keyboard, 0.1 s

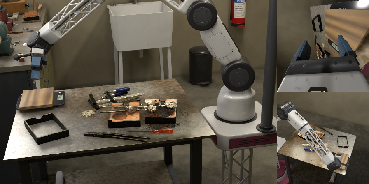R -510 614 1861, 3 46 -89, -24 86 44, 80. Camera 752, -2 37 93, 100 5 0

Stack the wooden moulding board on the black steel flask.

> a4 f4 w18 k3 l3 z2
